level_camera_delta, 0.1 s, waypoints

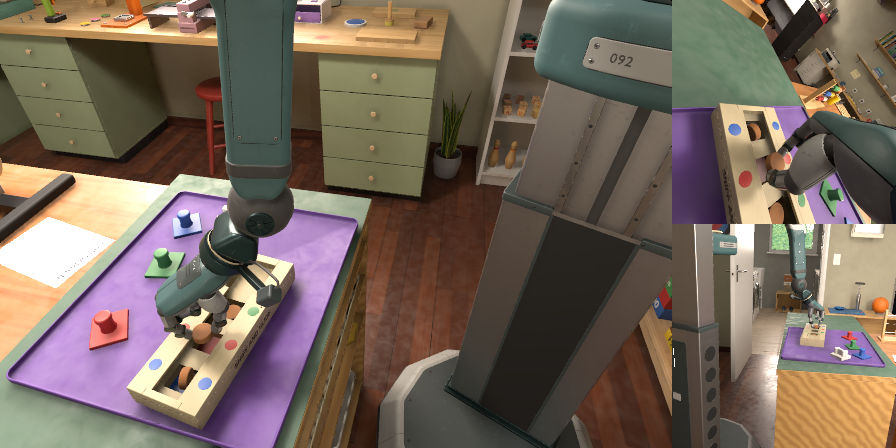R -207 502 368, -3 99 10, -97 -1 -24, 14, tips 15 26 124, 16 65 126, 6 44 65. Base. Camera 568, -2 64 76, 100 2 0

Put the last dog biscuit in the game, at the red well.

R503505500500500500486t501508498i501493498m500500500 B500500500
